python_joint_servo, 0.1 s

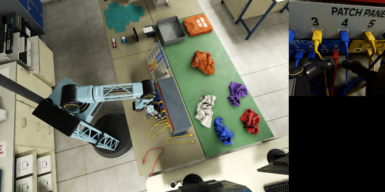R joints 55 89 5 110 2 -73 82, 449 -466 43, 48 -64 -60, -79 -62 4, 22, tips 0 -24 158, 30 123 159, 0 22 161, -30 120 161. Torso joints 854. Camera -26 -639 1659, 30 22 -93, 48 -88 -5
arm.servo_j([0.960, 1.560, 0.094, 1.927, 0.037, -1.269, 1.424])
arm.gripper.move(0.022)
arm.move_thumb(0.000, -0.024, 0.158)
arm.move_index(0.030, 0.123, 0.159)
arm.move_middle(0.000, 0.022, 0.161)
arm.move_ring(-0.030, 0.120, 0.161)
torso.move(0.854)

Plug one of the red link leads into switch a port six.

arm.servo_j([0.960, 1.561, 0.094, 1.925, 0.039, -1.267, 1.424])
arm.gripper.move(0.014)
arm.move_thumb(0.000, -0.020, 0.158)
arm.move_index(0.030, 0.125, 0.157)
arm.move_middle(0.000, 0.016, 0.160)
arm.move_ring(-0.030, 0.124, 0.157)
